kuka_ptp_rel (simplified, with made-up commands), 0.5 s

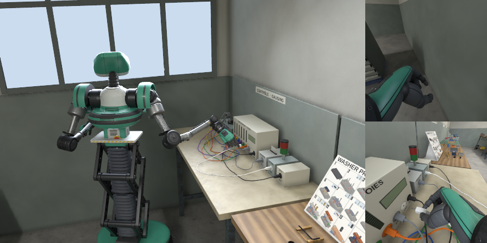R joints -27 23 58 102 -10 -88 122, 85 -753 97, 23 -53 -81, -92 -39 -1, 2, tips 16 34 123, 17 57 125, 7 46 62, -10 43 56, -22 42 51. L joints -36 13 0 144 -37 -91 122, 281 364 100, 57 15 -81, 27 -96 2, 13, tips 15 -27 125, 15 -66 125, 6 -43 74, -10 -40 66, -22 -39 60. Torso joints 361. Base. Camera -1769 -697 850, 94 15 -30, 14 -99 -5

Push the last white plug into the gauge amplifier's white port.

R: PTP_REL {A1 4.55, A2 4.57, A3 -2.61, A4 -13.87, A5 -1.44, A6 6.08, A7 3.39}
R: GRIP(0.1)
L: PTP_REL {A1 -0.06, A2 0.00, A3 0.05, A4 0.02, A5 0.04, A6 0.05, A7 0.02}
